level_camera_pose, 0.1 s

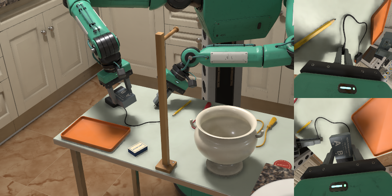R -134 732 1288, 16 98 10, -80 19 -57, 55. L -7 802 1353, -62 77 -17, -74 -64 -21, 9. Camera 825, -3 50 86, 100 6 0
R466683572516598510420519443055 L498700588438577483426436479009

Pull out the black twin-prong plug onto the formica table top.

R466683572516598510420519444045 L498701588438577483426436479000
